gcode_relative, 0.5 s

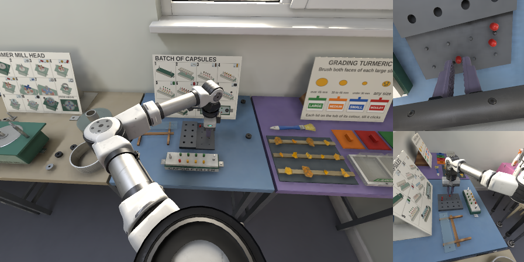R 736 -28 39, 0 0 -100, 100 0 0, 15. Base. Camera 247 4 614, 65 3 -76, 5 -100 0

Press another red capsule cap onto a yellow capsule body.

G91 G1 X0.0 Y0.0 Z-12.7 A0.0 B0.0 C0.0 S9.0
